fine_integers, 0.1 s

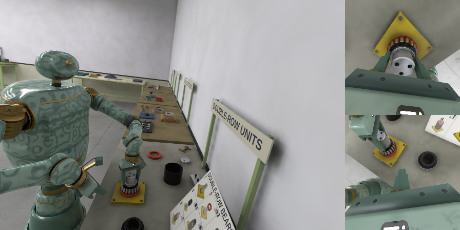R 413 -213 157, 35 54 -76, 84 -54 0, 0. L 453 -23 77, 0 0 -100, -74 -67 0, 62. Base. Camera 709 -729 667, -12 95 -29, 98 17 13
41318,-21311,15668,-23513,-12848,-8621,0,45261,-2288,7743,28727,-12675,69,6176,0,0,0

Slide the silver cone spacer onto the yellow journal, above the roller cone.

41354,-21288,15656,-23517,-12850,-8616,47,45372,-2192,7300,28757,-12684,103,5176,-3,0,-4
